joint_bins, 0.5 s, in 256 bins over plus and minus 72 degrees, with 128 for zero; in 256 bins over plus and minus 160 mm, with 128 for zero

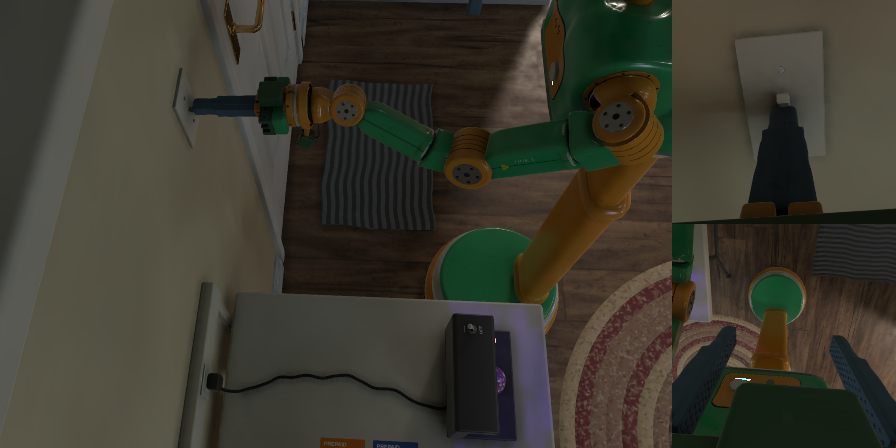R joints 155 5 -109 66 -27 108 -120, 275 -24 591, 0 0 -100, 0 -100 0, 80. L joints 51 -4 -18 60 154 30 -145, 672 99 449, 100 -1 -8, 1 100 0, 0. Torso joints 945. Camera 414 649 1248, 5 -41 -91, -100 -5 -3

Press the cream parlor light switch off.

128 128 128 128 128 128 128 255 107 133 123 165 131 144 124 127 128
